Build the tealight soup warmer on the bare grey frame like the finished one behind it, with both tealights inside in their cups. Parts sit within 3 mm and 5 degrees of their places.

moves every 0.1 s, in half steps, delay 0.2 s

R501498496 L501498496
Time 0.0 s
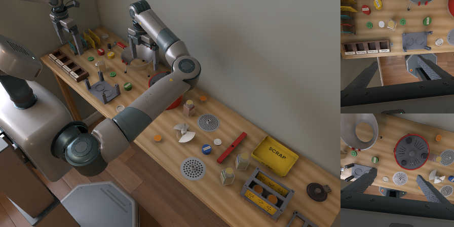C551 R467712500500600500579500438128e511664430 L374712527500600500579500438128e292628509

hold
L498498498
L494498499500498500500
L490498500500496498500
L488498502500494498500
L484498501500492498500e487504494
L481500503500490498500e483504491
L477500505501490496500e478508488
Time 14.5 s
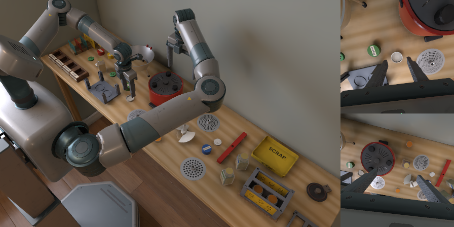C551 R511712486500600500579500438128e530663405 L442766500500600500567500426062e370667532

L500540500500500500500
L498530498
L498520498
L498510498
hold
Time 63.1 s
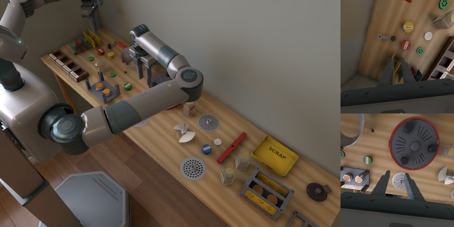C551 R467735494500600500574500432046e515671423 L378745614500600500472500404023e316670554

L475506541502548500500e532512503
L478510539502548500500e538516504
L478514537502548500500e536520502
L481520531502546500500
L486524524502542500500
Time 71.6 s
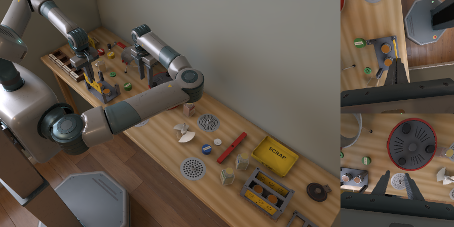C551 R467735494500600500574500432046e515671423 L395749504500600500432500426002e328662553

L500560498
L498546498
L498532498500500500500
hold
hold
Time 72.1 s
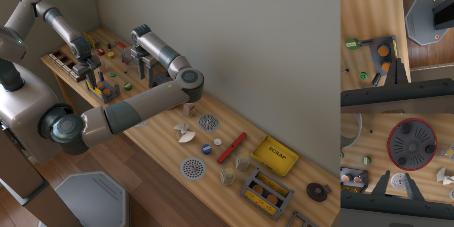C551 R468735494500600500574500432046e515671423 L395761505500600500432500426002e331669554

hold
hold
L498500498500500500514
hold
hold
hold
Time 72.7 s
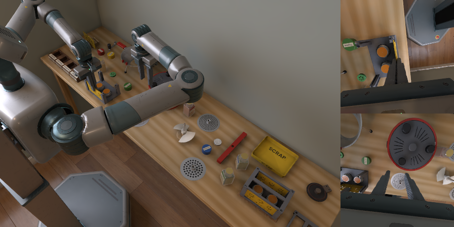C551 R467735494500600500574500432046e515671423 L395763504500600500432500426017e331670554

hold
L500498498
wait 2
L498476498
L498452502
L493422517
L488408539
L479420572500502500500
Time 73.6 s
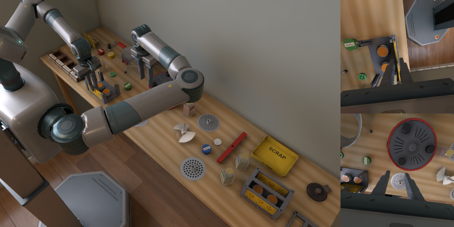C551 R467735494500600500574500432046e515671423 L395759505500600500432500426016e329666554

L470446601500504500506e406476491
L465474622e404496491
L461490632500504500500e408508490
L461496634e421516490
L461498636502504500500e433514489
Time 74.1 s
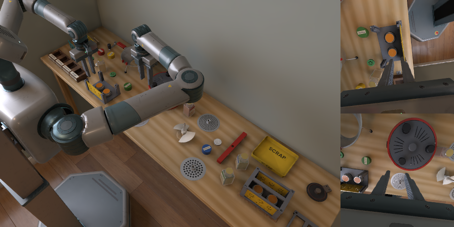C551 R467735494500600500574500432046e515671423 L390746523500600500431500428022e310661552

L461498636
L461498634502504500500
L461498634502504500500
L461498634502504500500
L461498634
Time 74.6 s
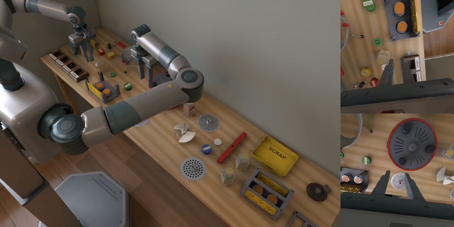C551 R467735494500600500574500432046e515671423 L382746551500600499429500429022e297665550

L463498634504504501500e496506499
L463498634504504501500
L463498634504504501500
L463498634502504500500
L465498634502504500500
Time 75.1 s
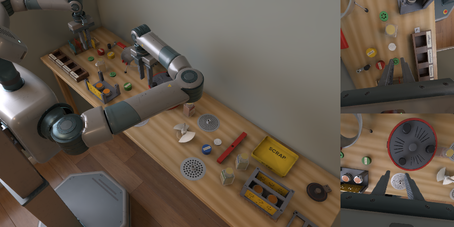C551 R467735494500600500574500432046e515672423 L374746579500600499427500431022e295667550

L465498634e550508514
L465500632504504501500e560506516
L469510621
L471520605504504501500
L480528574
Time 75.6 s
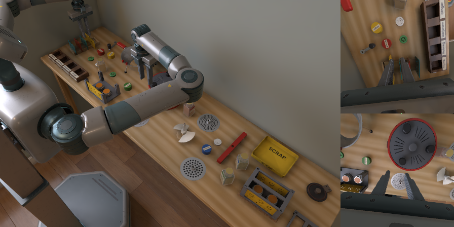C551 R467735494500600500574500432046e515671423 L366747607500600499425499433022e303669552

L489532543
L497524518
hold
hold
hold
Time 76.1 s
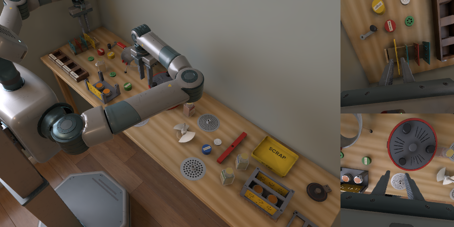C551 R467735494500600500574500432046e515671423 L362752620500600499425500434022e309673554

hold
hold
hold
L501496494
hold
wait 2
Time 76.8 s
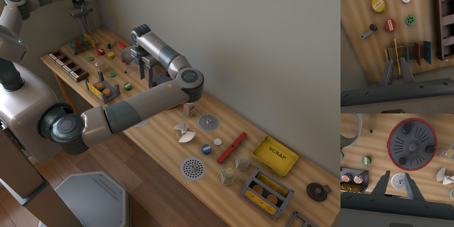C551 R467735494500600500574500432046e515671423 L363753620500600500424500434022e309673553

L501518496
L501538496500502502500
L501552496
L501548496
L501540496500500500500
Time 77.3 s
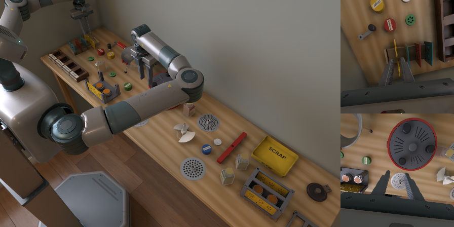C551 R467735494500600500574500432046e515671423 L363758620500600500424499435022e310676554

L501526496
L499514496
hold
hold
hold
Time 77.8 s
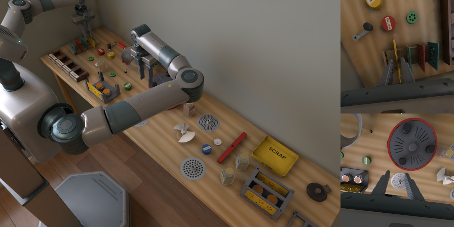C551 R467735494500600500574500432046e515671423 L363764620500600500424499435022e311679554

L500498498500500500478
hold
hold
hold
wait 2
L501478496
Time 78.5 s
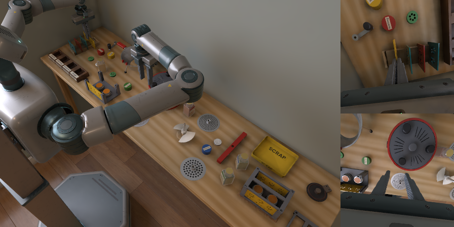C551 R467735494500600500574500432046e515671423 L363764620499600499424499435002e311679554

L501454496e504478499
L501416496e502460498
L501388494e501450496
L509372483e497444493
L518374464500498500500e493442493
L533400432e481452491
